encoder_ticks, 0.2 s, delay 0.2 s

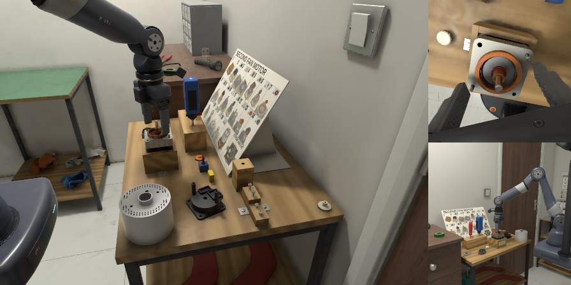R joints -33 33 88 0 59 4, 434 248 132, 0 0 -100, 49 -87 0, 80. Torso joints 476. Base. Camera 435 -463 468, 20 85 -50, 97 -23 -1
1667,2424,3045,2047,2723,2094,80,476,0,0,2048

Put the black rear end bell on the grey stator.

1729,2384,3038,2049,2766,2052,80,476,0,0,2048
